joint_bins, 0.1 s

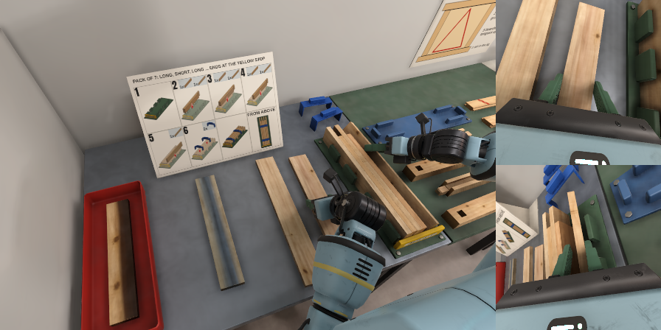R joints 43 44 -55 106 22 -43 -106, 529 -177 60, 70 34 -63, 0 -88 -47, 25. L joints 20 6 -42 109 -16 -78 39, 432 47 20, 64 -5 -77, -8 -100 1, 57. Torso joints 493. Base. Camera 97 390 699, 60 -22 -77, -33 -94 1

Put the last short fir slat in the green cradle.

128 128 128 129 128 128 128 59 130 129 130 137 131 119 124 110 128 128 128 128
